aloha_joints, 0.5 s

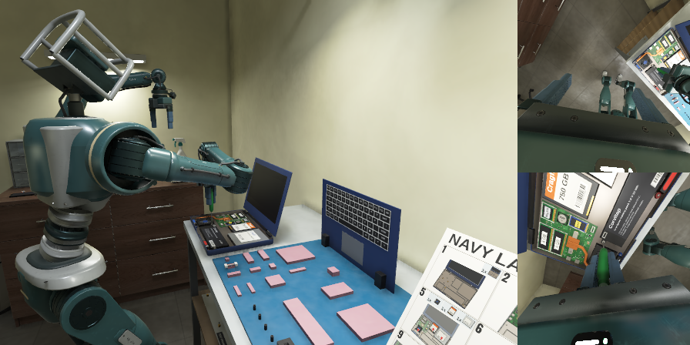R joints 72 20 -73 91 -107 100 149, 468 -52 115, 0 1 -100, -99 -14 0, 17. L joints 141 37 -124 81 -52 99 -146, 471 250 406, 0 0 -100, 0 -100 0, 110. Torso joints 408. Base. Camera -335 -930 490, 77 60 -21, 62 -79 -1
[2.469, 0.647, -2.158, 1.407, -0.909, 1.719, -2.542, 1.00, 1.251, 0.351, -1.275, 1.588, -1.867, 1.746, 2.592, 0.15, 0.408, 0.000, 0.000, 0.000]

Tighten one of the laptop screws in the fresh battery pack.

[2.468, 0.647, -2.158, 1.406, -0.909, 1.719, -2.542, 1.00, 1.285, 0.357, -1.307, 1.591, -1.835, 1.729, 2.170, 0.00, 0.408, 0.000, 0.000, 0.000]
